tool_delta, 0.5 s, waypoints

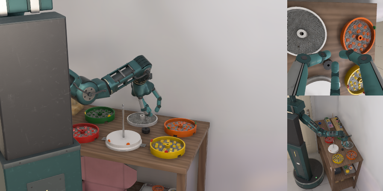R 36 744 1713, 36 93 8, 55 -14 -82, 23, tips 0 -20 152, 17 10 153, -17 10 153. Base. Camera 830, 0 37 93, 100 0 0

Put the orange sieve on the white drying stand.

R521532541491496510501t500500501i501500500m499500500 B500500500
